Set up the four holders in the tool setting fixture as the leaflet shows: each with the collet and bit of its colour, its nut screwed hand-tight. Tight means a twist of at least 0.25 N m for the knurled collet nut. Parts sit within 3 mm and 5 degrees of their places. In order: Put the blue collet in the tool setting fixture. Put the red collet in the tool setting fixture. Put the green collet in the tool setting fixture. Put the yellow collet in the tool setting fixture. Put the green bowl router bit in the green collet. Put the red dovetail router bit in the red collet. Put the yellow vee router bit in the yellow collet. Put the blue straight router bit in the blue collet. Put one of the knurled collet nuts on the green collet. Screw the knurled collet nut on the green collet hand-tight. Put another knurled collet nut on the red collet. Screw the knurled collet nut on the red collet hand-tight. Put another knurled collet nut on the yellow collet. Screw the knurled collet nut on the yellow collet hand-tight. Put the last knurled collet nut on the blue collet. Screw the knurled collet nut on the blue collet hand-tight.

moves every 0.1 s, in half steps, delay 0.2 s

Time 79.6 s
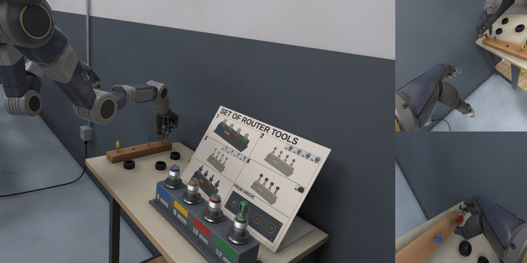C519 R476612548500600500537500593030t515524624i524569625m506570626r490540566l478539559e434559452 L386575561500600500411500454096t515512623i521394624m504394625r487393622l472396602e356578500

hold
Rt500504500i499496500m500495500
Rt500505500i499495500m500494500
Ri500495500m500494500
Rt499504500i500495500m500494500
Rt499504500i500495500m500494500
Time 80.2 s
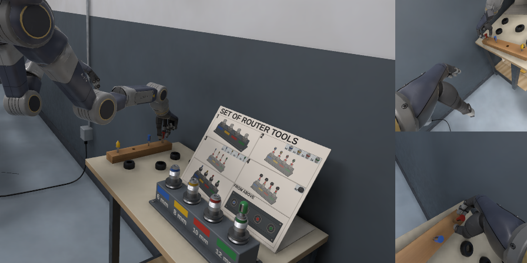C519 R475613548500600500537500593022t516528624i523565625m506565626r490540566l478539559e434559452 L386575561500600500411500454096t515512623i521394624m504394625r487393622l472396602e356578500

Rt500504500i500495500m500494500
Rt500504500i500495500m500494499
Rt500504500i500495500m500494499
Rt500504500i500495500m500494500
Rt500501500i500498500m499500500
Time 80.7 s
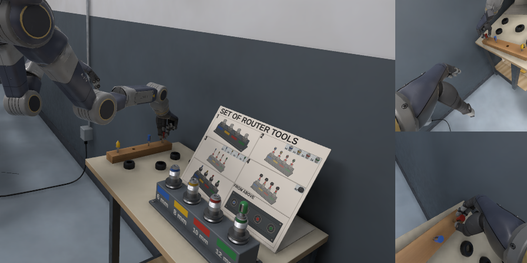C519 R475613548500600500537500593008t515533624i524558626m506556625r490540566l478539559e434559452 L386575561500600500411500454096t515512623i521394624m504394625r487393622l472396602e356578500

Rt501507497i499497498m499498498
Rt501514495i498495497m499495496r500500497l500500497
Rt502515495i498493497m500494497l501500497
Rt501510497i499493498m500496498r500500497
Rr500500497l501501498
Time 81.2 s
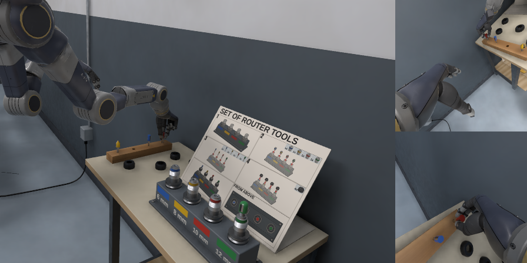C519 R475613548500600500537500593004t515536624i523557625m506553624r490540564l478539558e434559452 L386575561500600500411500454096t515512623i521394624m504394625r487393622l472396602e356578500

Rl501501498
Rr500500497l500500498
Rm500497499r500500497l500500498
hold
R500494496r500501498l500501498
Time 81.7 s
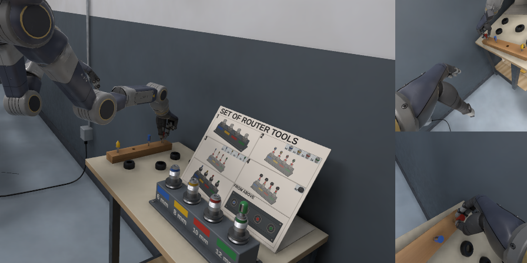C519 R475613548500600500537500593003t515536624i524557626m506553624r490540560l479540554e434559452 L386575561500600500411500454096t515512623i521394624m504394625r487393622l472396602e356578500

R500478498
R502458494
R510446469500508500500r500501499l500501499
R518446441500516500500
R526456418500522500500t501511497i498492497m500496498r499501499
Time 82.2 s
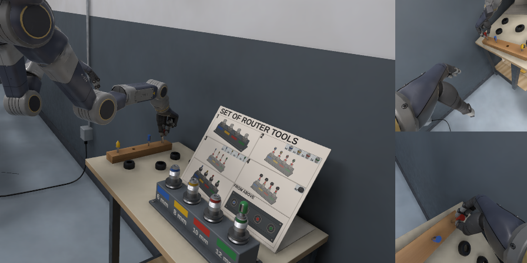C519 R476607547500600500538500593003t515536624i524557626m506553625r490541557l478541552e434561451 L386575561500600500411500454096t515512623i521394624m504394625r487393622l472396602e356578500

R534468403500524500500t501512496i498491496r499501499
R537476397500522500500t501514495i497490496m500495497
R537476397500522502500r500502499
R535476397498522502500t501515495i498490496m500494498
R535476397498520500500i498489496
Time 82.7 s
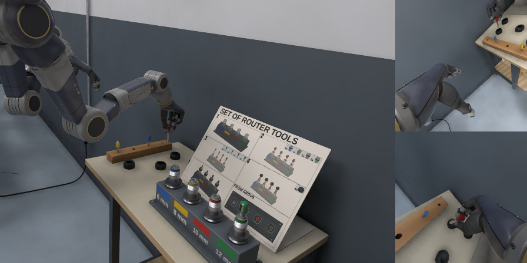C519 R484597523501600501555499583003t515537624i524556625m506553624r490542556l478542551e430571437 L386575561500600500411500454096t515512623i521394624m504394625r487393622l472396602e356578500

R537478397498520500500
R537478397498520500500
R537478399500520500500
R537478399500520500500
R537480399498518500500
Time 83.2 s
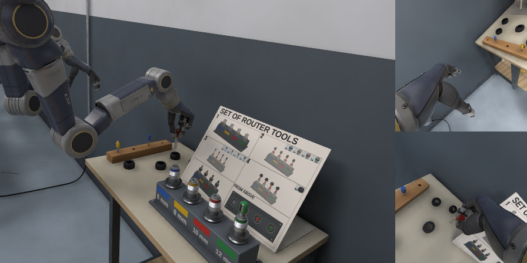C519 R494591496500600500571499571003t515537624i524556625m506553625r490543556l478542551e428575426 L386575561500600500411500454096t515512623i521394624m504394625r487393622l472396602e356578500

R537480399498518500500
R537480399500520500500
R537480399500520500500
R539480399500520500500
R537480399498520500500
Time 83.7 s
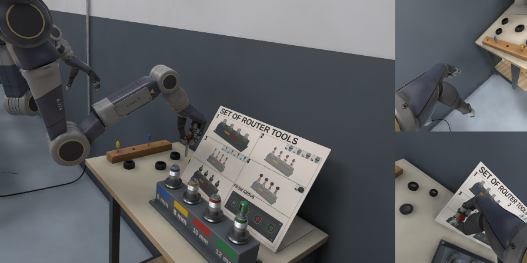C519 R505585468500600500583499556003t515537624i524556625m506552625r490543556l478542551e427576421 L386575561500600500411500454096t515512623i521394624m504394625r487393622l472396602e356578500

R535480399498520500500e516494505
R535482399500520500500
R533484400500520500500
R531484398498520500500
R527484398500520500500
